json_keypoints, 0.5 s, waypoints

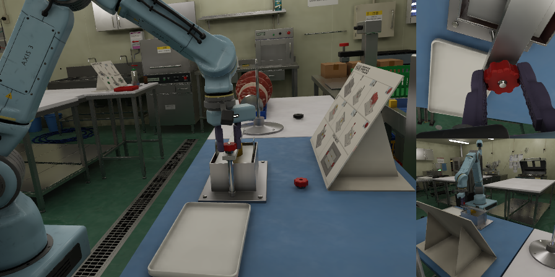R 254 -437 135, 0 0 -100, 49 -87 0, 31. Camera -492 -551 364, 95 19 -27, 17 -98 -8
{"arm": {"points": [253.8, -437.1, 255.1, 241.5, -415.3, 135.0, 266.2, -459.4, 135.1]}}

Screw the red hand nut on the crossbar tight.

{"arm": {"points": [269.3, -438.1, 254.9, 280.6, -420.5, 134.9, 258.1, -456.7, 135.0]}}
